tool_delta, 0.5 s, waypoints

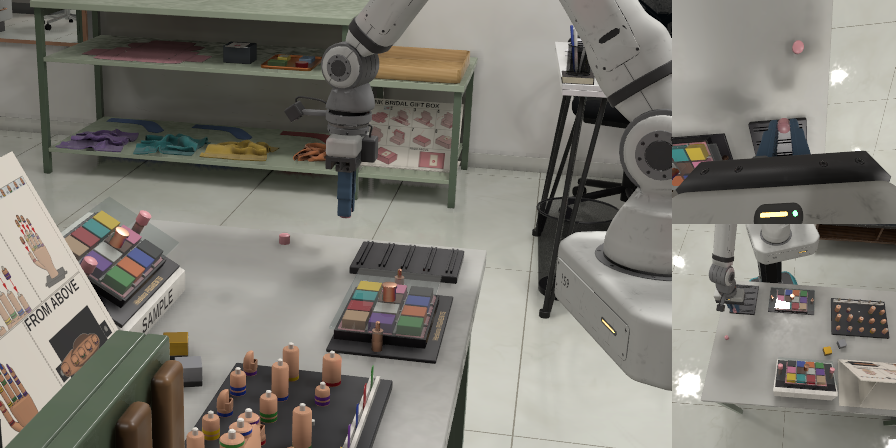R 30 535 1667, 0 100 0, 20 0 98, 17. Camera 606, 1 32 95, 100 -3 0

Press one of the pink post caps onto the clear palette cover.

R421392505500500500483
